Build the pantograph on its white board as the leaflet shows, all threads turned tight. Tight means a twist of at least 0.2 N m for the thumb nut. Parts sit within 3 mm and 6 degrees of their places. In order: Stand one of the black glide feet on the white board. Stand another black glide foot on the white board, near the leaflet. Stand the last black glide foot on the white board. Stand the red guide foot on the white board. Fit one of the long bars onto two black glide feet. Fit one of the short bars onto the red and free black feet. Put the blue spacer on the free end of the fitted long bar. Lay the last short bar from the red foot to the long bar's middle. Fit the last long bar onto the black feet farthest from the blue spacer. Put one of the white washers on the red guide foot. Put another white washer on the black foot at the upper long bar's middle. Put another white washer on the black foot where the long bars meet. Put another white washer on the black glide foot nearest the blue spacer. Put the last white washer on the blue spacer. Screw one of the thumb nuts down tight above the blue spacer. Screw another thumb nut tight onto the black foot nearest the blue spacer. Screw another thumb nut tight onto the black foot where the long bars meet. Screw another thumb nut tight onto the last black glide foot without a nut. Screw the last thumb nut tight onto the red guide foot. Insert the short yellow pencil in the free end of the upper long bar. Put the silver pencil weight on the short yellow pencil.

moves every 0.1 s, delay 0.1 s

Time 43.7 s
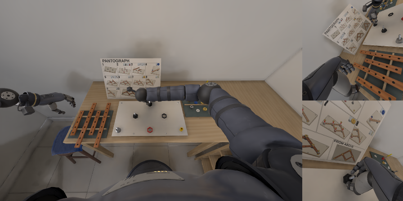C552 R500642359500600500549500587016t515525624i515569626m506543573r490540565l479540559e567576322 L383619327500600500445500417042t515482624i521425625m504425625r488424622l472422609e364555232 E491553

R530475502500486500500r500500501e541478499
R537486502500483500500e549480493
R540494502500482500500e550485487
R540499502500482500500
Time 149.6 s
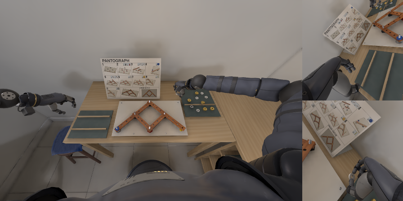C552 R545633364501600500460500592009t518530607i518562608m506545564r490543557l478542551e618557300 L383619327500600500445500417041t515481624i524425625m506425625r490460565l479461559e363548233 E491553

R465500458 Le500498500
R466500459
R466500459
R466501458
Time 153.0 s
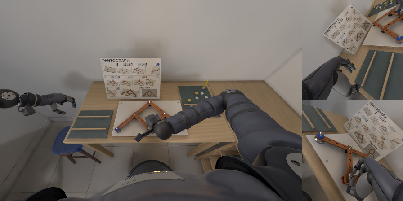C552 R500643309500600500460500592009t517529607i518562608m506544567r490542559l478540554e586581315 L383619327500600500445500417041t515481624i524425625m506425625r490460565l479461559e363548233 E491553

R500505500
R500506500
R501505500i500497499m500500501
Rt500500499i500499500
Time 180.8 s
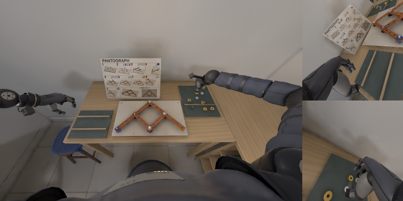C552 R591633384500600500521500598020t517522606i517572607m506544574r490540566l478539560e623558293 L383619327500600500445500417041t515481624i524425625m506425625r490460565l479461559e363548233 E491553

R547512512500498500500e502499497
R540521511500498500500e497505503
R523524507
R509522502
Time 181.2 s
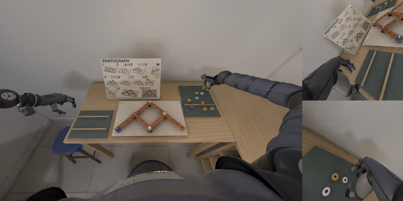C552 R607641388499600499518501598020t517522606i517572607m506544574r490540566l478539560e622560293 L383620327500600500445500417041t515481624i524425625m506425625r490460565l479461559e363548233 E491553

R501515500501500499500
R500507500
R499503500
R500502500
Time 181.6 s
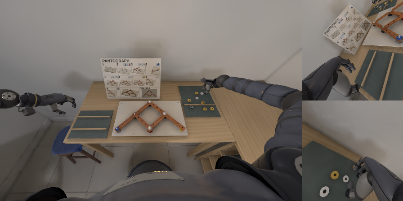C552 R608646388500600500518500598020t517522606i517572607m506544574r490540566l478539560e622562294 L383620327500600500445500417041t515481624i524425625m506425625r490460565l479461559e363548233 E491553

R500501500
hold
hold
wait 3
R499510500
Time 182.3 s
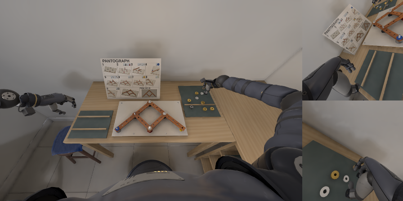C552 R608646388500600500518500598020t517522606i517572607m506544574r490540566l478539560e622562294 L383620327500600500444500417041t515481624i524425625m506425625r490460565l479461559e363548233 E491553

R498520500
R498521500
R499517500
R500512500
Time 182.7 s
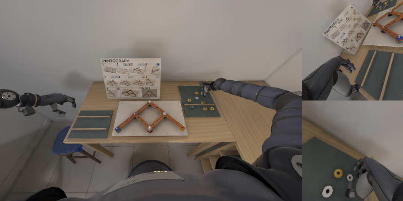C552 R607653388500600500518500598020t517522606i517572607m506544574r490540566l478539560e619566296 L383620327500600500444500417041t515481624i524425625m506425625r490460565l479461559e363548233 E491553

R501506500
hold
hold
Rt500504500i500496500
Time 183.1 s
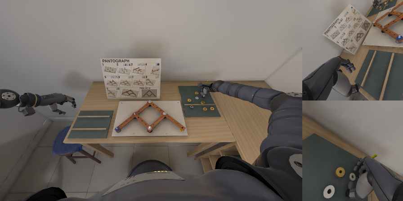C552 R607656388500600500518500598020t517522606i517572607m506544574r490540566l478539560e618567297 L383620327500600500445500417041t515481624i524425625m506425625r490460565l479461559e363548233 E491553

Rt500505500i500495500
hold
Ri500495500
Ri500495500
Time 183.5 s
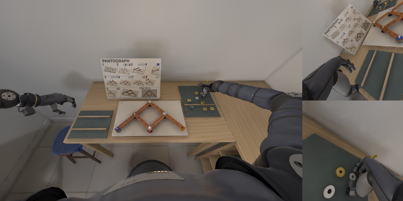C552 R607656388500600500518500598013t517527606i517567607m506544574r490540566l478539560e618567297 L383620327500600500445500417041t515481624i524425625m506425625r490460565l479461559e363548233 E491553

Rt500501500
Rt501502500i501495500
Rt501503500i501495500
Rt500504500
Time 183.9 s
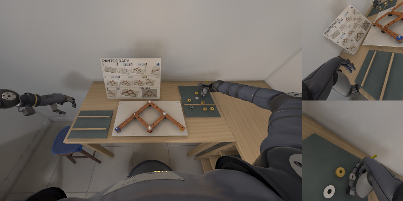C552 R607656388500600500518500598009t518529607i518562608m506544574r490540566l478539560e618567297 L383620327500600500445500417041t515481624i524425625m506425625r490460565l479461559e363548233 E491553

Rt500501499i500499499
Rt500503498i500497497m500500498r500500498l500501498
Rt500504498i500496497m500500497r500500497l501500497
R500501500i501495498m500500497l501501497
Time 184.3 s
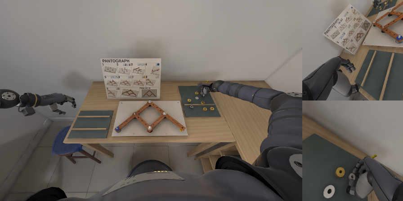C552 R607656388500600500518500598008t518530606i518562608m507544572r490540564l478539558e618567297 L383620327500600500445500417041t515481624i524425625m506425625r490460565l479461559e363548233 E491553

Rt500504498i501493497m500500497r500500497l501501497
Rm500500497r500500497
Ri501493497m500500497l500500498
Rm500500497r500500497l500500498
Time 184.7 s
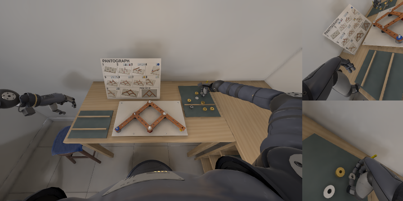C552 R607656389500600500518500598007t518530606i518562608m507544568r490540561l479540555e618567297 L383620327500600500445500417041t515481624i524425625m506425625r490460565l479461559e363548233 E491553

hold
R500497500m500500497r500501497l500501498
R500491500
R500479500m500500497r500501498l500501498
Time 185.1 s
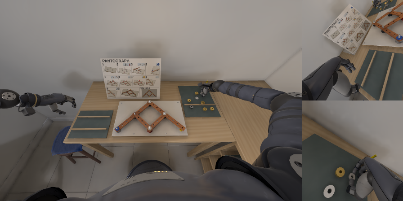C552 R607654388500600500518500598007t518530607i518562608m507544565r490541558l478541553e619566296 L383620327500600500444500417041t515481624i524425625m506425625r490460565l479461559e363548233 E491553

R498468499
R490459496e511480492
R480457492m500501499r500501499l500501499
R467469486499500500500
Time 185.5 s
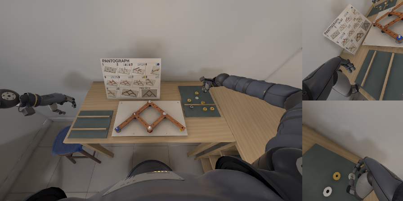C552 R602638387500600501518499598008t518530607i518562608m507544563r490541557l478541551e624558292 L383619327500600500445500417041t515481624i524425625m506425625r490460565l479461559e363548233 E491553

R457483482
R451493481r499501499
R450499480
R450501479e492501511
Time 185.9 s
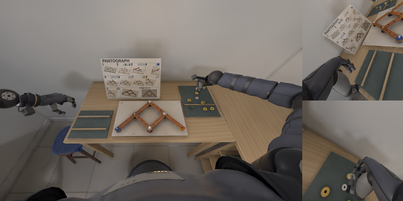C552 R582633378500600500518500598008t518530607i518562608m507545563r490543556l478542551e624558292 L383619327500600500444500417041t515481624i524425625m506425625r490460565l479461559e363548233 E491553

R450500480
R450500480
R450501479
R450500479
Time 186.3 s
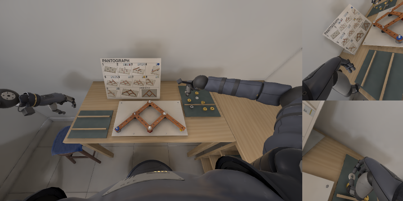C552 R560633369500600500519500598008t518530607i518562608m507545563r490543556l478542551e618560299 L383619327500600500445500417041t515481624i524425625m506425625r490460565l479461559e363548233 E491553

R450500479e478507521
R450500480e474507523
R450500480e471508523
R450500480e469510522
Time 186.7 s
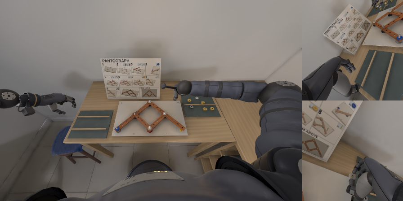C552 R537633359500600500519500598008t518530607i518562608m507545563r490543556l478542551e607564308 L383619327500600500445500417041t515481624i524425625m506425625r490460565l479461559e363548233 E491553

R450499479e465510522
R450500479e461511521
R450500479e458511519
R450500479e457512516
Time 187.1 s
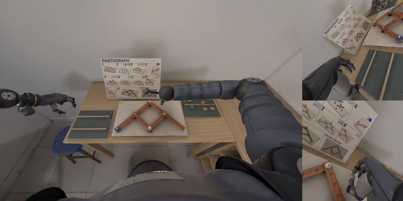C552 R515633350500600500518500598008t518530607i518562608m507545563r490543556l478542551e590569318 L383619327500600500445500417041t515481624i524425625m506425625r490460565l479461559e363548233 E491553

R451500480e453510514
R451500480e452510511
R450500479e450509508
R450500479
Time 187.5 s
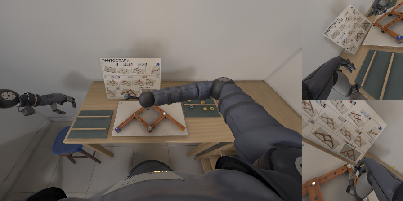C552 R493633341500600500519500598008t518530607i518562608m507545563r490543556l478542551e568573323 L383619327500600500445500417041t515481624i524425625m506425625r490460565l479461559e363548233 E491553

R453501481
R464502485
R476503490
R488504495
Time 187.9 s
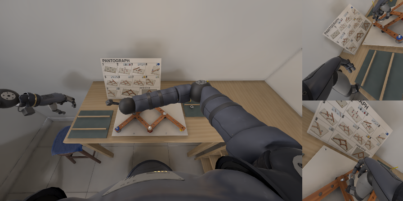C552 R477634334500600500519500598008t518530607i518562608m507545563r490543556l478542551e552577322 L383619327500600500444500417041t515481624i524425625m506425625r490460565l479461559e364548233 E491553

R496504498
R499503499
R500502500
hold
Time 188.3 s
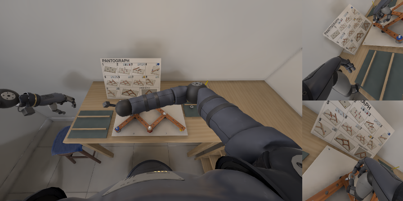C552 R475635333500600500518500598008t518530607i518562608m507545563r490543556l478542551e550578321 L383619327500600500445500417041t515481624i524425625m506425625r490460565l479461559e363548233 E491553

hold
Rt498504498
hold
hold
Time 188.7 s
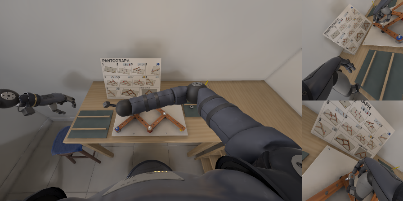C552 R475635333500600500518500598008t517530607i518562608m507545563r490543556l478542551e550578321 L383619327500600500445500417041t515481624i524425625m506425625r490460565l479461559e363548233 E491553

R501506500e500499500
R501512500
R501512500
R501509500
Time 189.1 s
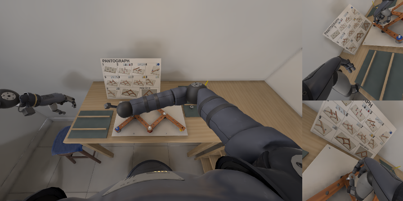C552 R475639333500600500518500598008t516530607i518562608m507545563r490543556l478542551e550579321 L383620327500600500445500417041t515481624i524425625m506425625r490460565l479461559e363548233 E491553

R501506500
R500504500
R500504500
R500504500
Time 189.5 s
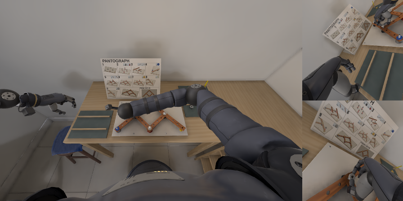C552 R476641334500600500518500598008t516530607i518562608m507545563r490543556l478542551e550580320 L383620327500600500445500417041t515481624i524425625m506425625r490460565l479461559e363548233 E491553

R500503500
R500503500
hold
R501501499t501504497
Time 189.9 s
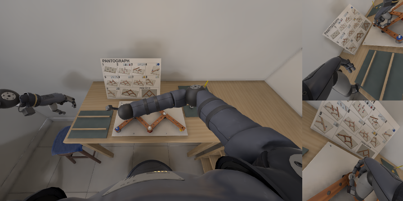C552 R475643334500600500518500598008t516530607i518562608m507545563r490543556l478542551e550581320 L383619327500600500444500417041t515481624i524425625m506425625r490460565l479461559e363548233 E491553

hold
R500500500
R500500500
R500502500
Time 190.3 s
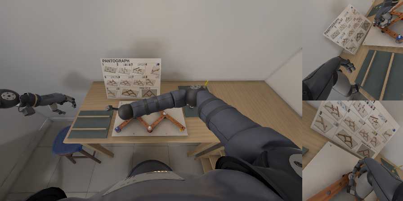C552 R475643333500600500518500598008t517530607i518562608m507545563r490543556l478542551e550581320 L383619327500600500444500417041t515481624i524425625m506425625r490460565l479461559e363548233 E491553

R500505500
R500506500
R501505500t500503498i501495498
Rt500501499i500498499
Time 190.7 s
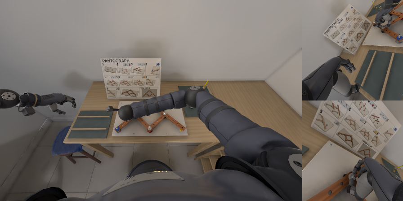C552 R475645333500600500518500598008t517530607i518562608m507545563r490543556l478542551e550582319 L383619327500600500445500417041t515481624i524425625m506425625r490460565l479461559e363548233 E491553

Rt500499500i500501500
R500500500t500497500i500502500
Rt500496501i500504500
Rt499493501i499508500m500499503r500499502l500499502
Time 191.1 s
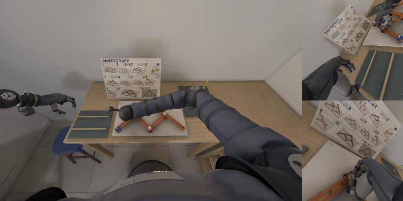C552 R476645333500600500518500598011t517528607i518564608m507545563r490543556l478542551e550582319 L383619327500600500445500417041t515481624i524425625m506425625r490460565l479461559e363548233 E491553

R500500500m500499507r500499504
Rt500497499m500499509r501497505l501498505
Rr500499506l501497504
Rm500500505l501498505
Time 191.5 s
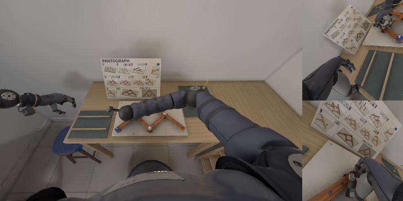C552 R476645333500600500518500598019t517523607i517571608m507543571r490540561l478540555e550582319 L383619327500600500445500417041t515481624i524425625m506425625r490460565l479461559e363548233 E491553

Rr500501503l501499504
Rr500500502l500500503
Rr500500502
hold
Rr500500501
R500499500
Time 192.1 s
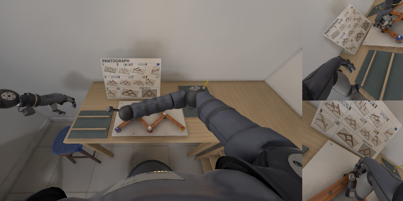C552 R475645333500600500518500598019t517523607i517571608m507543574r490540565l478539560e550582319 L383619327500600500445500417041t515481624i524425625m506425625r490460565l479461559e363548233 E491553

R500493500
R502484501t500499500i500501500
R513476505501496500500e516483508
R524472508500492500500e532477510
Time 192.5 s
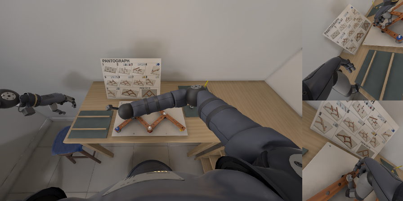C552 R478639334500600500516500599020t517522607i517571608m507543574r490540566l478539560e553579321 L383620327500600500444500417041t515481624i524425625m506425625r490460565l479461559e364548233 E491553

R538480513500488500500e549480506
R547491517500485500500e561482500
R551497518500484500500e565480494
R551499518500484500500
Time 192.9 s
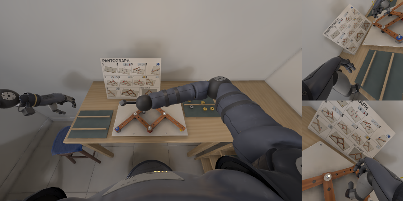C552 R497633341500600501495499600020t517522607i517572608m507543574r490540566l478539560e578569322 L383619327500600500444500417041t515481624i524425625m506425625r490460565l479461559e363548233 E491553

R551500518499484500500
R551500518499484500500
R551500518500484500500e552481473
R551500518500484501500e546480471
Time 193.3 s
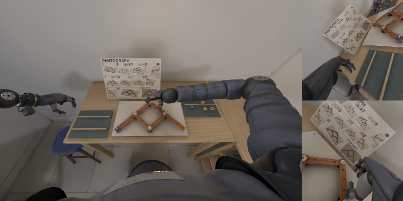C552 R519633350500600500470500595020t517522607i517572608m507543574r490540566l478539560e603562312 L383619327500600500445500417041t515481624i524425625m506425625r490460565l479461559e363548233 E491553

R551499519500484501500e541483469
R551500519500484500500e534483471
R551500518500484500500e526482475
R549500517500484500500
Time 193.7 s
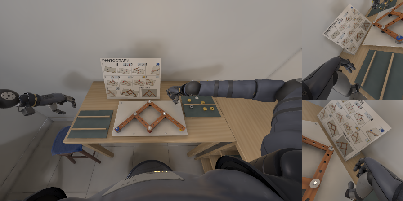C552 R542633358500600500448500585020t517522607i517572608m507543574r490540566l478539560e619554299 L383619327500600500445500417041t515481624i524425625m506425625r490460565l479461559e363548233 E491553

R545500516500485500500
R540500515500487500500e508488491
R538499515500488500500e506496492
R538499514500487500500e506508491
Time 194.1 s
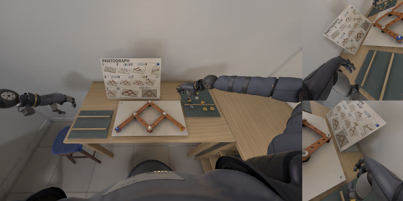C552 R561633365500600500432500573020t517522607i517572608m507543574r490540566l478539560e624550293 L383619327500600500444500417041t515481624i524425625m506425625r490460565l479461559e363548233 E491553

R539501513500487500500e505514492
R542501515500486500500
R547501517500484500500
R546508516501484500500
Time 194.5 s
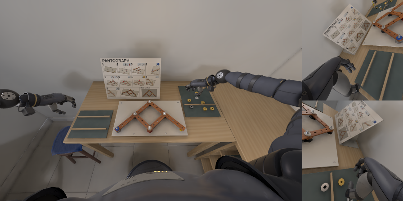C552 R580633372500600499418500557020t517522607i517572608m507543574r490540566l478539560e625556292 L383619327500600500445500417041t515481624i524425625m506425625r490460565l479461559e363548233 E491553

R542519515501486500500
R528525511500490500500
R512524505500495499500
R504517501
